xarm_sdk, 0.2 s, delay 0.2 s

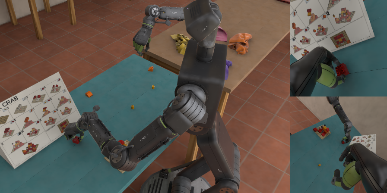R 331 -289 335, 0 -1 -100, 26 97 -1, 14, tips 17 26 106, 17 67 108, 7 43 74, -10 40 66, -21 39 59. L 571 113 28, 0 -1 -100, -99 10 0, 14, tips 15 -26 124, 15 -67 125, 7 -43 71, -10 -40 63, -21 -39 57. Base. Camera 29 981 1164, 17 -74 -65, -97 -25 4
right.set_servo_cartesian([331.5, -289.3, 334.9, -179.7, 0.3, 165.1])
right.set_gripper_position(124)
right.move_thumb(16.9, 26.3, 106.4)
right.move_index(17.2, 67.1, 107.7)
right.move_middle(6.5, 43.5, 73.8)
right.move_ring(-9.7, 40.2, 65.9)
right.move_little(-21.1, 38.8, 59.2)
left.set_servo_cartesian([571.4, 112.9, 28.3, -180.0, -0.7, -95.7])
left.set_gripper_position(126)
left.move_thumb(15.4, -26.0, 123.9)
left.move_index(15.4, -67.3, 125.0)
left.move_middle(6.7, -43.2, 71.5)
left.move_ring(-9.6, -40.2, 63.2)
left.move_little(-20.9, -38.9, 57.1)
base.move(0.0, 0.0, 0.0)

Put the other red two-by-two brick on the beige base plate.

right.set_servo_cartesian([331.6, -289.5, 334.9, -179.6, 0.4, 165.1])
right.set_gripper_position(127)
right.move_thumb(17.0, 26.5, 106.4)
right.move_index(17.1, 67.1, 107.6)
right.move_middle(6.5, 43.5, 73.9)
right.move_ring(-9.8, 40.8, 65.4)
right.move_little(-21.1, 39.1, 58.8)
left.set_servo_cartesian([522.7, 130.5, 60.3, -179.6, -0.6, -101.7])
left.set_gripper_position(0)
left.move_thumb(16.3, -42.6, 120.1)
left.move_index(17.1, -51.2, 120.0)
left.move_middle(6.8, -43.3, 66.7)
left.move_ring(-9.5, -40.2, 58.5)
left.move_little(-20.5, -39.2, 53.6)
base.move(0.2, 0.0, 0.0)
